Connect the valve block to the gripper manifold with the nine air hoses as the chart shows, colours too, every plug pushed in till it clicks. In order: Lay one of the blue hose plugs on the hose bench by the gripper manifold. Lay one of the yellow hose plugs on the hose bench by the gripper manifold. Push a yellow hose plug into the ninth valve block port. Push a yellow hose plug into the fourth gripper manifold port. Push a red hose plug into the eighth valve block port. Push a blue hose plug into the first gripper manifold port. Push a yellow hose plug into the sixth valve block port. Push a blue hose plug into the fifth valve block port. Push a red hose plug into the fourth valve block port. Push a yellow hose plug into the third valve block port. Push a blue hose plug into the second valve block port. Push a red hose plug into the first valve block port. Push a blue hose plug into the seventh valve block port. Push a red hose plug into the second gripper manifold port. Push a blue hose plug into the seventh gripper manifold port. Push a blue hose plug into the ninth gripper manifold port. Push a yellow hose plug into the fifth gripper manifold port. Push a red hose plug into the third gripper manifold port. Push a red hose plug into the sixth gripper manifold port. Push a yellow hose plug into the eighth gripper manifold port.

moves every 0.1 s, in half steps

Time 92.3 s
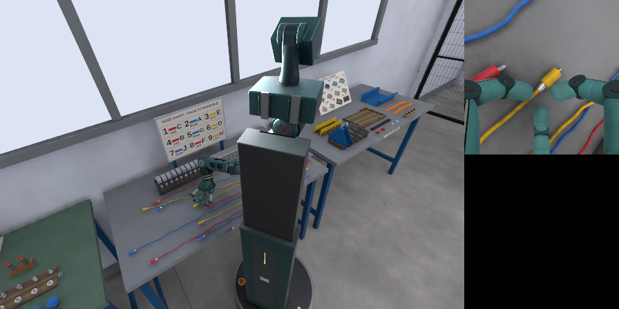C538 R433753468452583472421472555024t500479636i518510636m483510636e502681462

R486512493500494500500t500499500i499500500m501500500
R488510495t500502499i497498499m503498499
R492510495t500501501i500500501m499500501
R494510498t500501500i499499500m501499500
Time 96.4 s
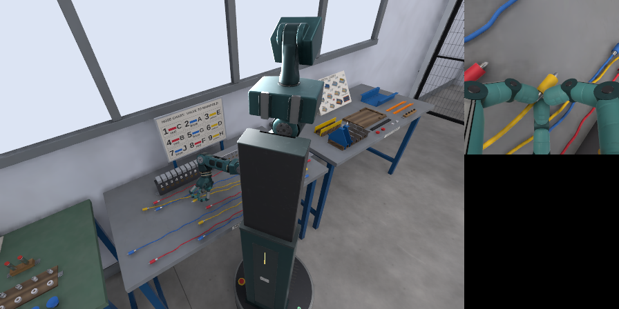C538 R431746469448582477427472562006t500487636i510506634m491505637e503682461

R510484525498532502500
R512486529500536502500
R510484529500536504500
R510484529498536504500
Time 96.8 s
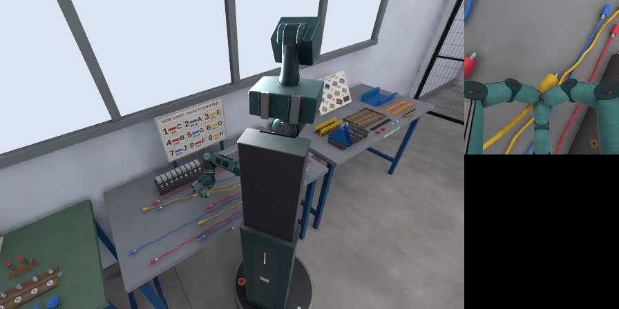C538 R433743476442581491446471579006t500487636i510506634m491505637e511687459

R510484531500538504500
R510486531500538504500
R510488529500536504500
R510488529500536504500
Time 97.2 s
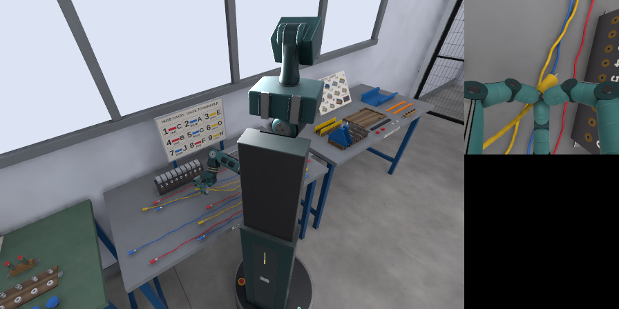C538 R435740483440580507471470591007t500487636i510506634m491505637e517690457

R510490531502536504500
R510492531502538502500
R510494529502538502500
R508496529502536504500
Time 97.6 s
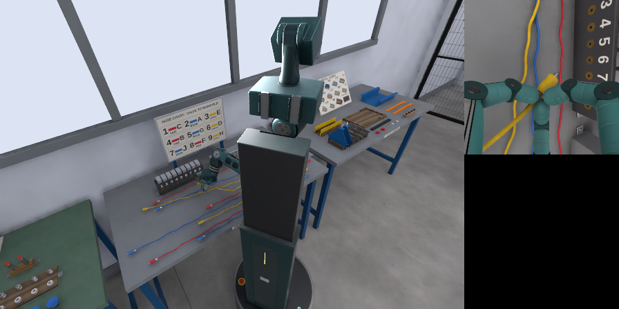C538 R437738490443578525499469595007t500487636i510506634m491505637e522693454

R508498529502536504500
R508498531502536502500
R510500529502536502500
R508502529502536502500
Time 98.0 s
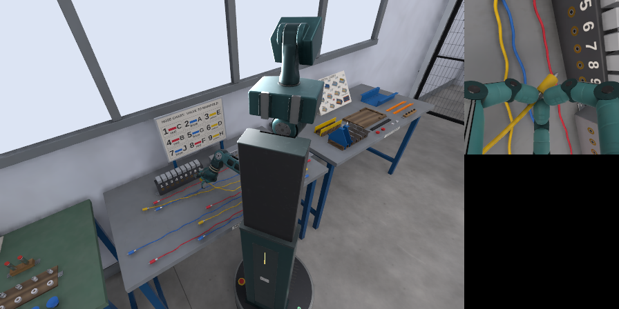C538 R439738496449577538522468592007t500487636i510506634m491505637e525694452

R508504531502538502500
R506506532502538502500
R501514542504536502500
R492522550504532502500
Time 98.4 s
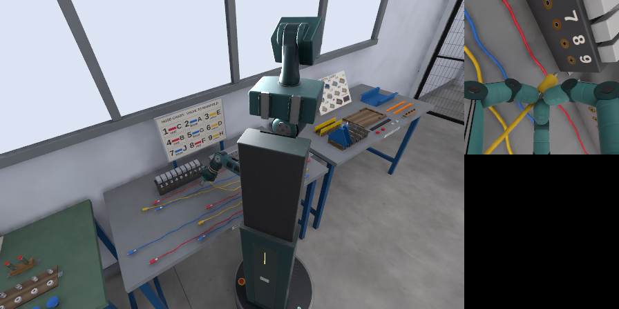C538 R440740506463576554550467580007t500487636i510506634m491505637e525694451

R484528551502524502500
R481530549502516502500t500504498i498499499m506496495
R483524537t500505498m507496495
R488514523500502500500i497498499
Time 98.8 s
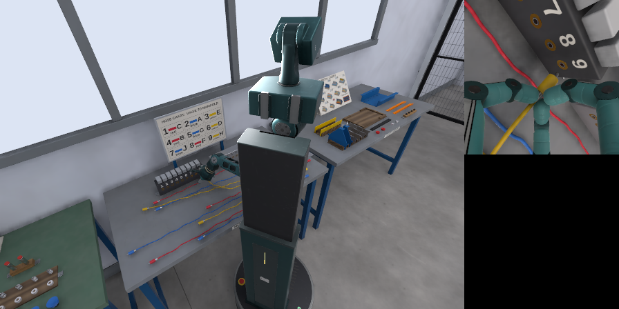C538 R436746516468575558558467575006t500487636i510506633m491505637e519691456

R495506510t500505497
Rt500504498i500500501m506497496
hold
hold
hold
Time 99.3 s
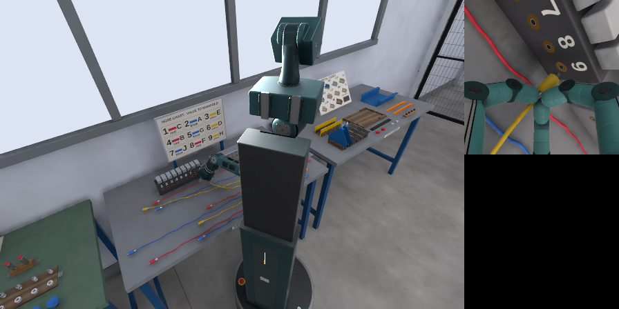C538 R436746516468575558558467575004t500488637i508505633m492505638e518691457

hold
R498500502498500498500
R496500504496500498500
R496500506496500498500
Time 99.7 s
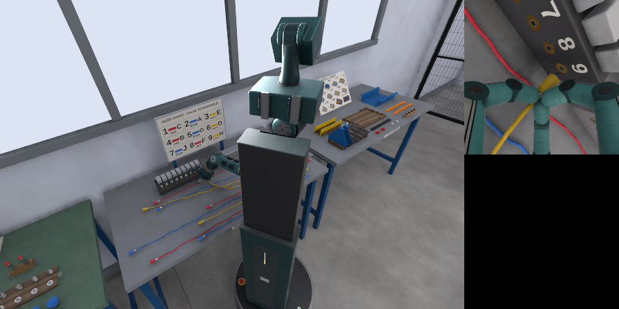C538 R436747517469576557558468575004t500488637i508505633m492505638e517690458

R493500508496502498500
R493500510
R493502510498500498500
R493500510
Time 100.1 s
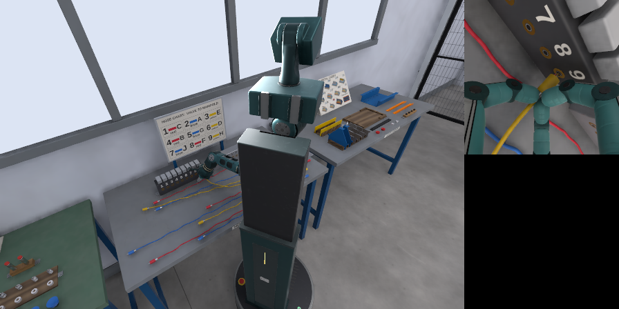C538 R434747519470578555558468575004t500488637i508505633m491505638e514688460

R493498510498500500500
R493498510t500505497i499500500m507496495
Rm508496494
Rt500506497i499499500m508495494
hold
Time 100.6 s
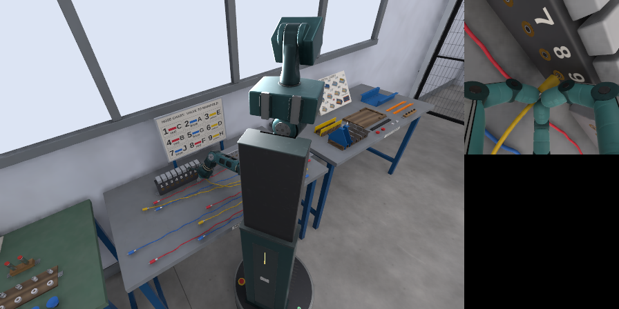C538 R434747519470578554557469576004t500488637i508504633m491505638e513687462

Rt500507495i497498498m510494492
R493496512t500512492i491495494m516490486
R491496517t500516487i486492488m522487479
R488496523
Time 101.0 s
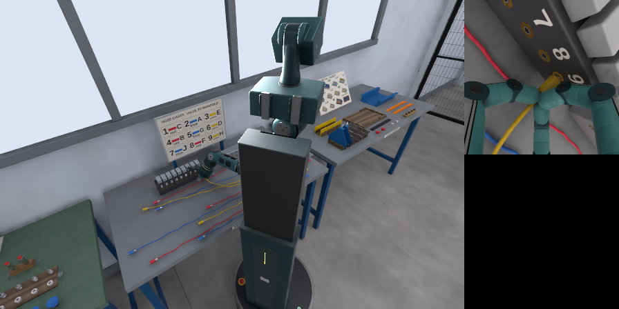C538 R434747519470579554557469576002t500488636i505503631m491505637e513687462

R486496527t500517487
R482494529t500516488
R480494533m523487479
R484496527
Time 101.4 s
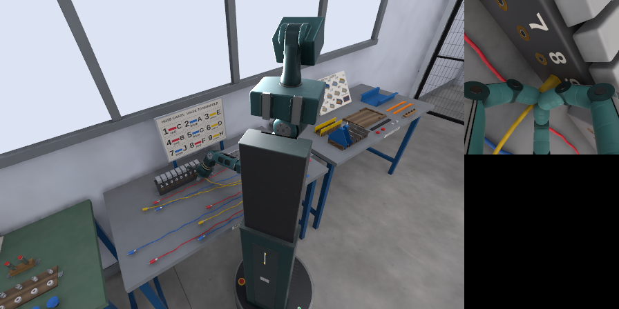C538 R433747520471579553557470576001t500489636i504503631m491505637e511685464

hold
R484496527
hold
R486496525
R491496517
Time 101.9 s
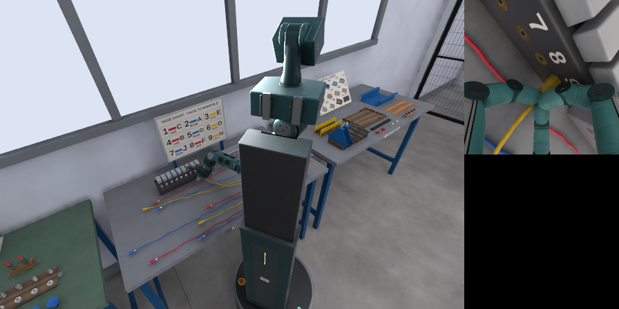C538 R433747520471579554557469576001t500489636i504503631m491505637e511685464

R496496506i489493490
R500496500t500511492i494496494m517490485
R502498494t500501497i504502501m504498494
R505498490t500493500i511506504m494504498
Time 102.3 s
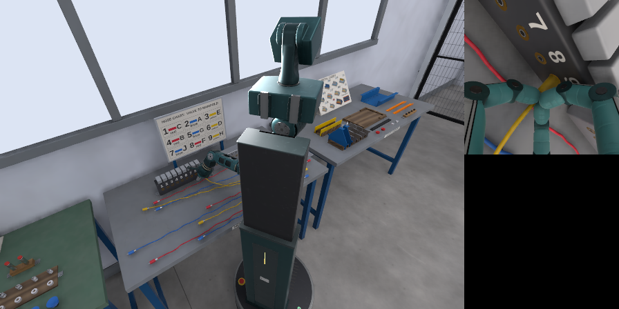C538 R433747520470578555558469576003t500488636i506504632m491505637e513687462

R509496485t500492501i511506505m492505499
R509492483t500492501m491505500
R511484485t500497501i504502502m496502501
R525470484500508500500
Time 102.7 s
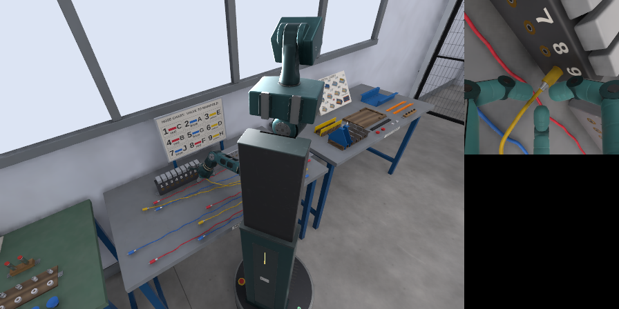C538 R436744517470578555558469575022t500480637i516509637m483510636e515689460

R543458483500516500500t500501500
R559468490498526498500
R570488501498534498500t500498500i503501500m498501500
R576500507498538500500t500492500i507504500m493504500
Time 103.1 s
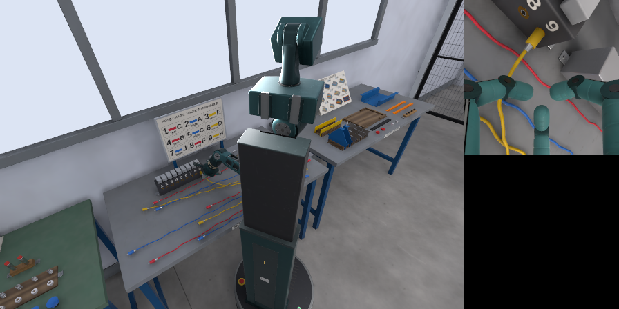C538 R449739515483579559572470562024t500480637i517510637m482510636e523693454

R574504509498538500500i507504500
R573506511498538498500
R574506509498538498500
R574506509498536500500
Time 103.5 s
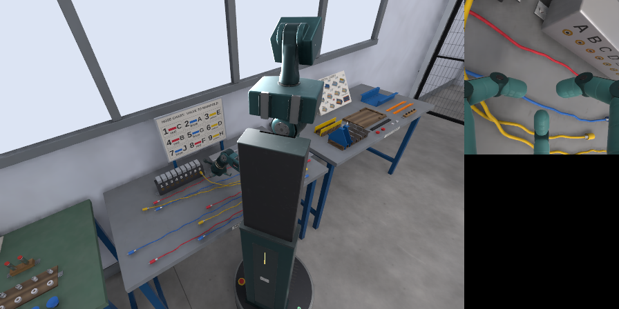C538 R466740517500580560587471540037t500473637i523513637m477514636e531696449

R574504509498536500500
R576504509498538500500
R574504509498538500500
R574506509498538498500
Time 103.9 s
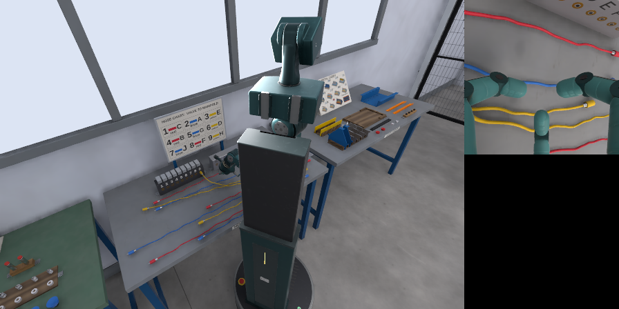C538 R483741519516582556595472515038t500473637i523514637m476514636e537697445

R571506511500538498500
R573506511500536500500
R573504511498536502500
R575508511498536500500
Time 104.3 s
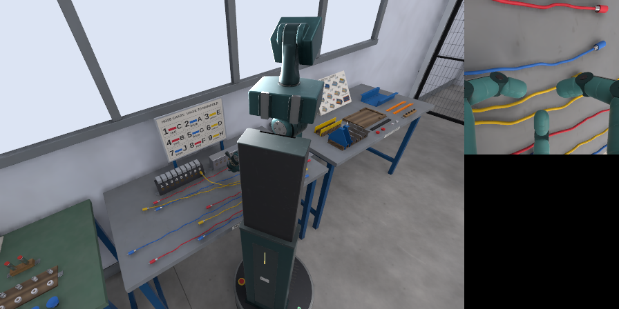C538 R499742521530582548595472488038t500473637i523514637m476514636e541698442

R573512513498536500500
R565522515498530500500
R555530516500524500500
R539532513500514500500
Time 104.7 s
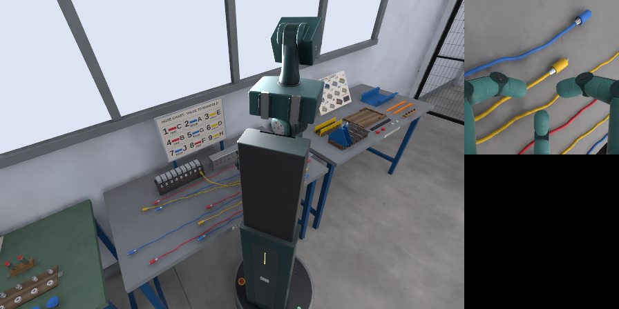C538 R513748524539583540591472469038t500473637i523514637m476514636e543698441

R523528510500506500500
R510516507
hold
R498500500
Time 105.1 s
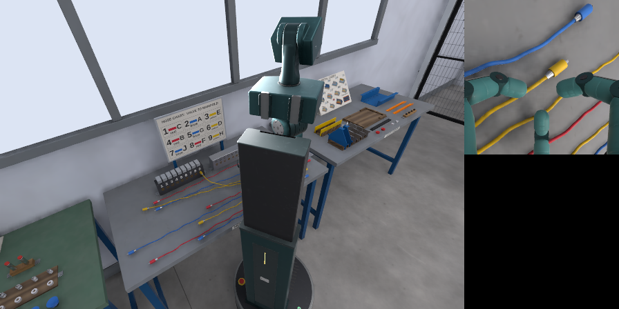C538 R515750525539583539590472468038t500473637i523514637m476514636e543698441

hold
hold
hold
R508502507500502500500t500506500i495497500m504498500
R513504515500506500500
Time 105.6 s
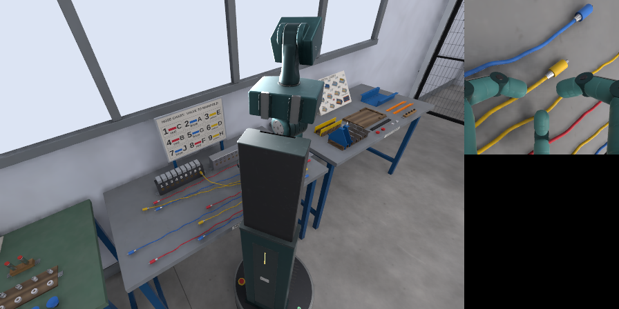C538 R515751526540583539590472467036t500474637i523513637m477513636e543698441

R517508519500506500500t500505500m504498500
R519510519500506500500t500503500i496498500m504498500
R519514519500506500500t500498500i499499500m501500500
R517516517500506500500t500501499i496498498m503498499
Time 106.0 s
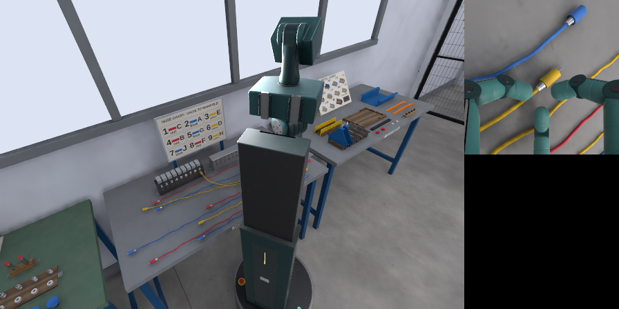C538 R519753530542583537589472463025t500479637i518510637m481511636e542697444

R511516511t500501500i499499500m502499500
R508514507500502498500t500501499i498499499m502499499
R506512504t500503499i496498498m504498498
R504510504t500501500i499500500m501500500
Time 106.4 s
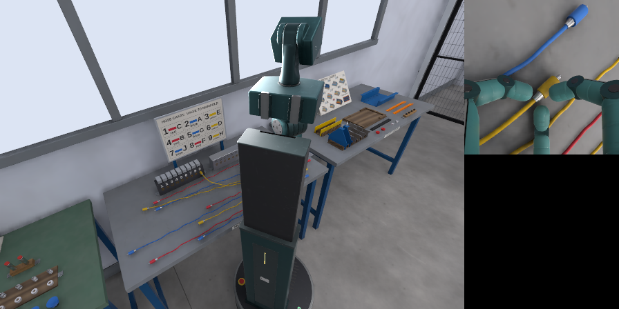C538 R521756532543583536588472461021t500480635i515509636m484509635e542697445

R504508502500500500500t500502500i497498499m503498499
Rt500500501i502501501m499501501
hold
Rt500502501i499499501m501499501
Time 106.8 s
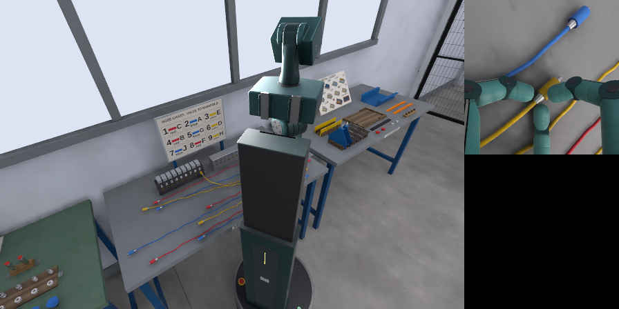C538 R521756532542583537588473461019t500481636i515509636m485509635e542697445

R502506498t500505501i497498501m503498501
hold
Rt500505500i500500501m504498500
Rt500505500i501500500m504498500
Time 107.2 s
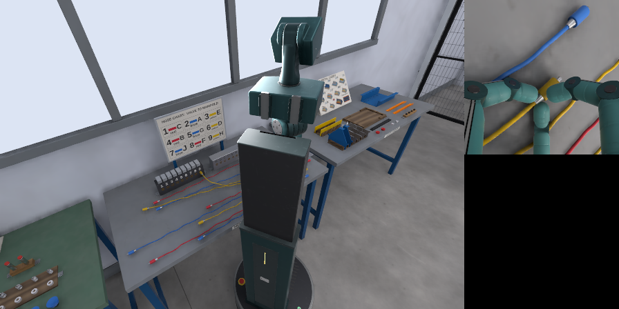C538 R521756532543583537588472461012t500486637i513508636m488507636e542697445

Rm504498500
R500506500t500504500m501500500
Rt500501498i498499499m502499498
Rt500503497i495497497m505497496
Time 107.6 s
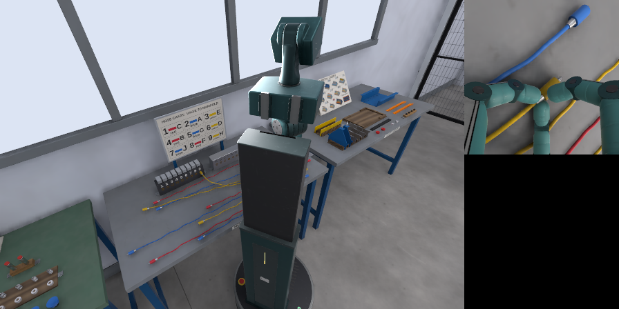C538 R521756532543583537588472461010t500489637i514508636m489506637e542697446

hold
Rt500504498i494497498m506497497
Rt500504497m507496496
R502506500t500505497i495497499
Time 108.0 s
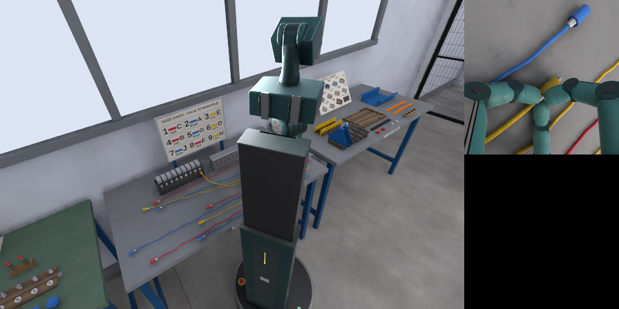C538 R521756532543583536588472461007t500489637i511506633m489506637e541697446

Rm507496495
hold
hold
hold
R502500500
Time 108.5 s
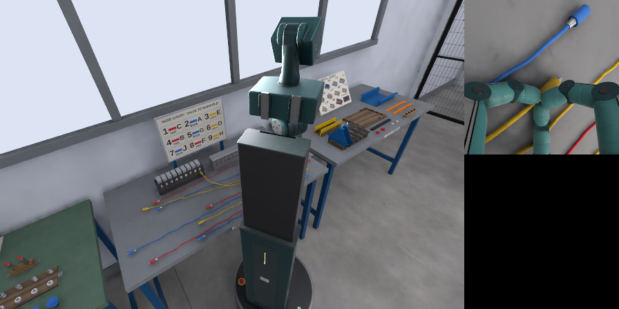C538 R521756532543583536588472461004t500489637i507504632m490506637e542697446

R500492500
R500480500i500500501m507496496
R500468500t500504498i501501502m506497497
R500466498
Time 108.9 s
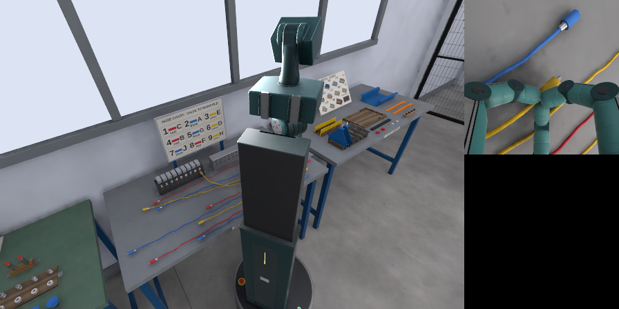C538 R522752532543583536588472461004t500489637i507504633m490506637e542697445

R500470498
R500482500t500505497i500500501m506496496
hold
hold
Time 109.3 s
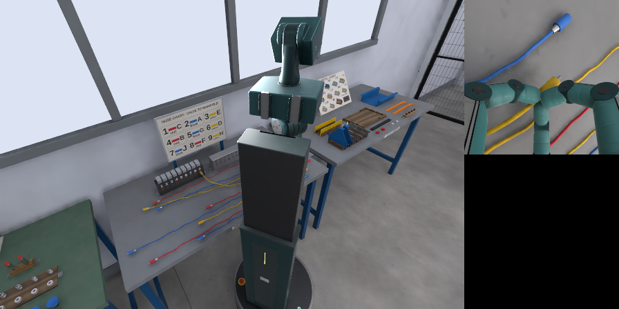C538 R522748532543583536588472461004t500490638i507504633m490506638e542697445

hold
R494496500500494500500
R488490501500486500500
R484488501502478500500
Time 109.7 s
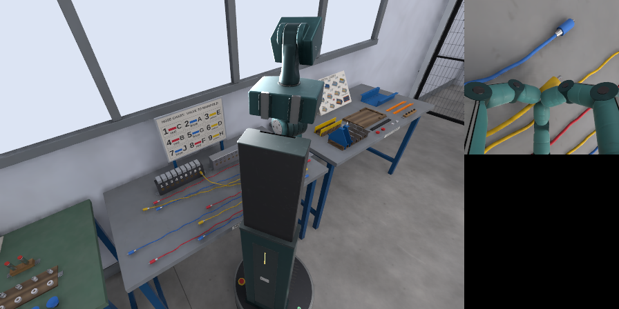C538 R520747532540583539590472467004t500490638i507504633m490506638e542697445

R480486501502474500500
R476484500500468498500
R474482502500464498500
R474482502502464500500
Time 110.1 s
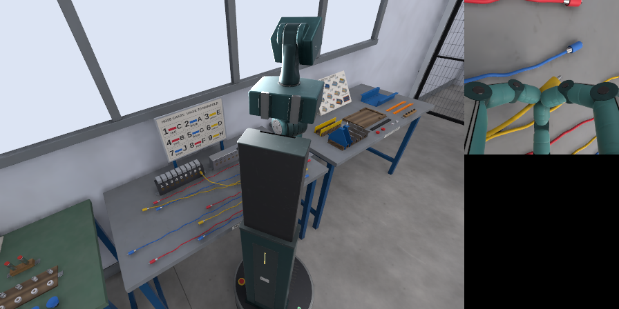C538 R514743533530582549595471490004t500490638i507504633m490506638e542697444

R472482502502464500500t500506496i499499500m508496495
R472484502500462500500t500505496m507496495
R474484502500464500500
R474486502502464500500t500506496m508496495
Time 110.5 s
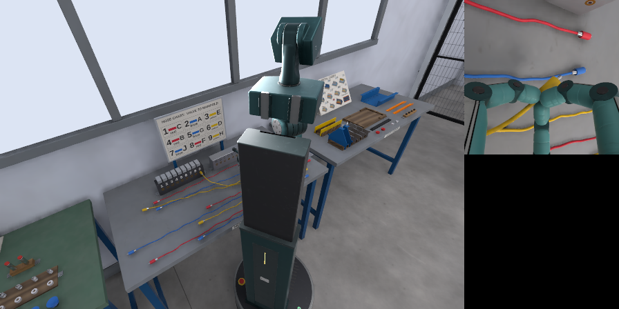C538 R508740533517581555595471513003t500490638i507504633m490506638e543697444

R472488502502462500500i499499499m508495494
R472492502502462500500i499500500
R474494502502464500500m507496495
R474496504500464500500i500500501
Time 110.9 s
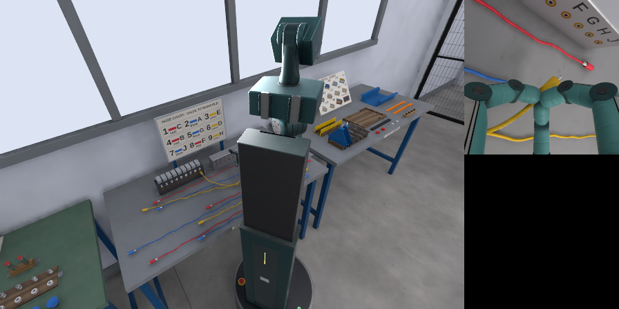C538 R501738534499580560586470542003t500490638i506504633m490506638e542697446

R472498504500464500500i499500500
R472500504502464500500m508495494
R474500504502464500500m508496495
R474504504500462500500m508495494
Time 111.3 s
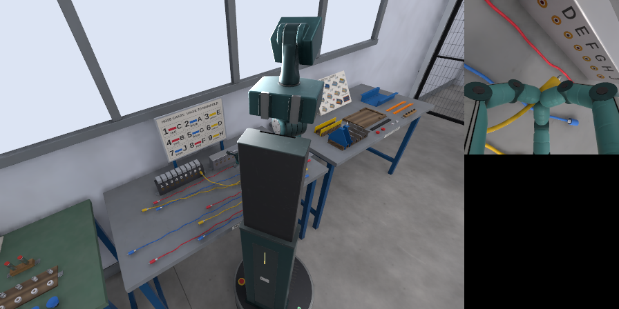C538 R495738535482580558571469563003t500490638i506504633m490506638e541697451

R472508506500462500500t500507495i498499499
R465516518502464502500m509495493
R460524529502468502500t500506496i499500500m508495495
R461528535500478500500m507496495
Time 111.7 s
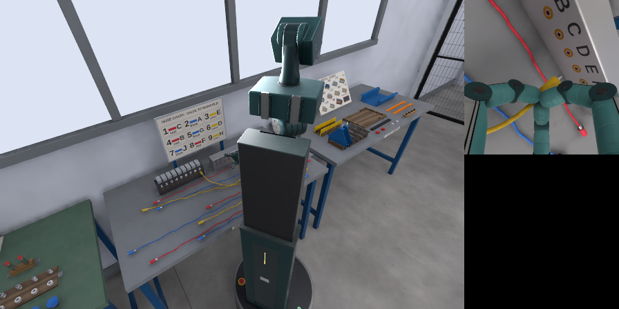C538 R486742539467579552553469579003t500490638i506504633m490506638e538694460

R467528536500488500500m508495494
R478522529500494500500t500507495i499499499
R487514517m509495493
R493506508t500507496i499500500m508495494
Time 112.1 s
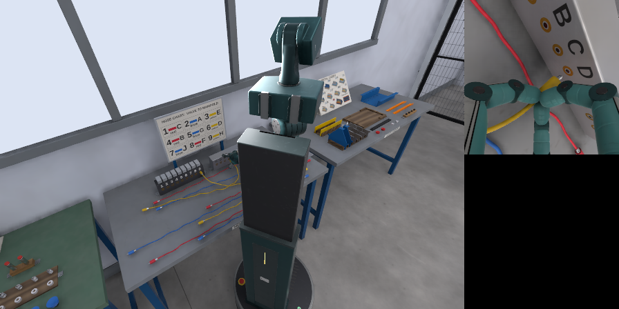C538 R482747545465579551549469581003t500490638i506504633m490506638e534691468

Rt500506496i500500501m507496495
hold
hold
R498500506
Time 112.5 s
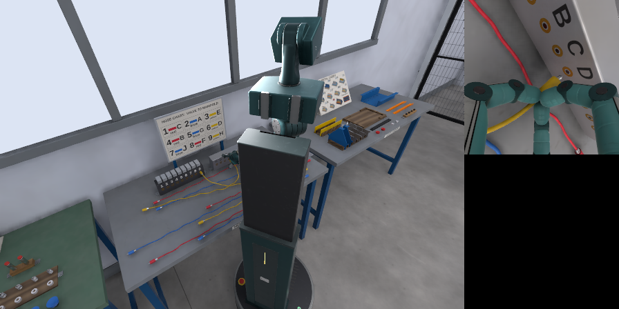C538 R482747545466579551550469581003t500490638i506504634m490506638e534691468

R495500512
R493498514
R493500512
R493498514
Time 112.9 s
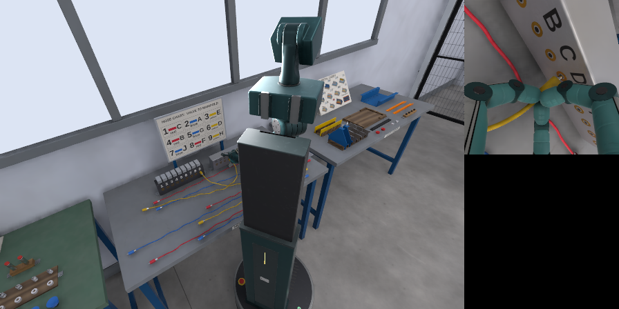C538 R480747548466579551550469581003t500490638i506504634m490506638e533690471

R493498512
R495498508500502500500
R495498508t500507495i499499499m509495494
R495498508500500500500
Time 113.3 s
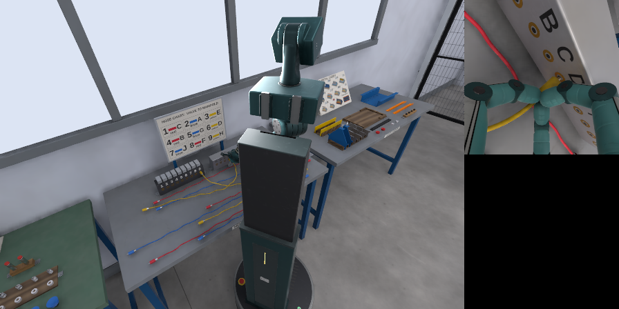C538 R480747548466580550550470581003t500490638i506504634m490506638e532689472

Ri498499498m509495493
R495498508t500509494i496498497m511493492
R493498512t500514490i491495492m517490485
R489498517t500518485i486492486m523487478
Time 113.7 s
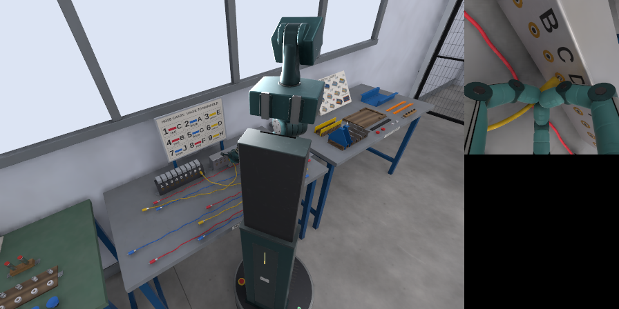C538 R480747549466580550550470581002t500490638i505503633m490506638e532689473

R486496521i486492487
R484496525
R482496529
R480494533
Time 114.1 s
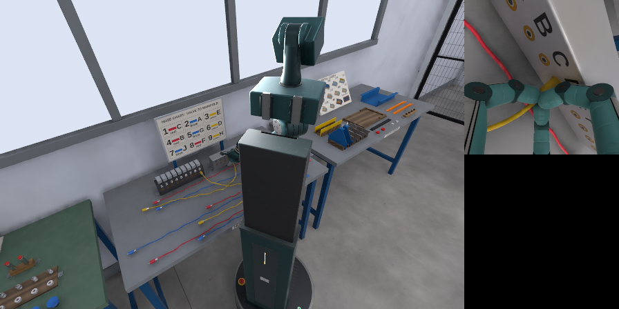C538 R479747550467580549550471582001t500490637i504502632m490506638e531687475

hold
hold
R489496515
R496496506
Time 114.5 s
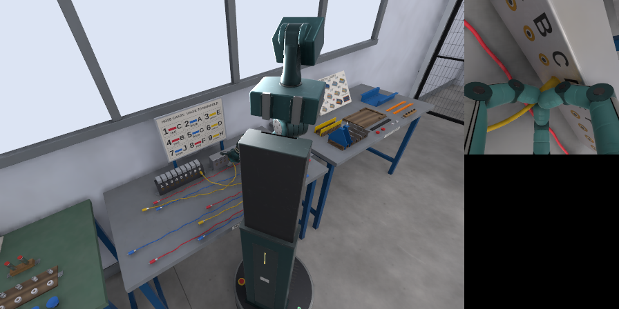C538 R479747550466580550550470581001t500490638i504502633m490506638e531687475

R500496500t500512490i493496493m517490485
R504496494t500501496i503502500m504498494
R507496490t500492499i511506503m495503498
R509496485t500491500i511507504m493504499
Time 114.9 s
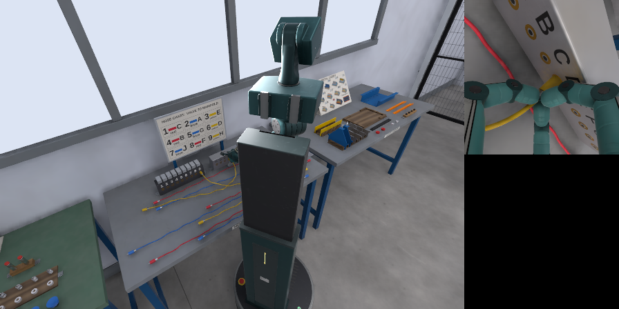C538 R480746549466579551550470581009t500486636i510506634m489507635e532689473

R511492483t500492500m492505500
R511484483t500497500m496502501
R508466469500492500500
R504448450500484498500
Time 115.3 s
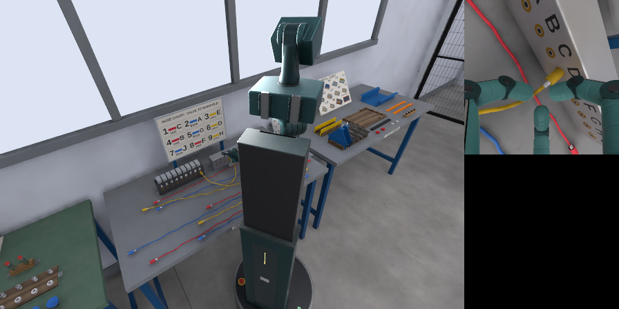C538 R482741543464579549547469583022t500481636i516509637m483510636e534691468

R495454429498476498500
R484466417498468498500
R474480410500468500500
R465490405502474502500
